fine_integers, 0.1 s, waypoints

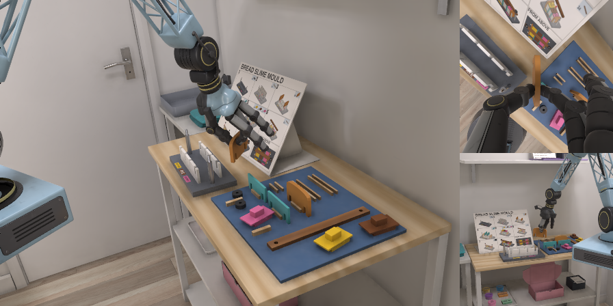R 659 -180 167, 33 -4 -94, 18 -98 11, 3, tips 0 -13 175, 30 98 176, 0 13 177, -30 99 175. Camera -215 -858 633, 71 57 -42, 58 -81 -11
65939,-18020,16685,30083,3026,5119,306,0,-1332,17531,3034,9796,17557,0,1304,17727,-3034,9945,17485

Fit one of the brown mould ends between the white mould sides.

65502,-16216,17250,29991,1289,4875,0,0,1113,16237,3034,9863,17509,0,-2309,15550,-3034,9924,17496
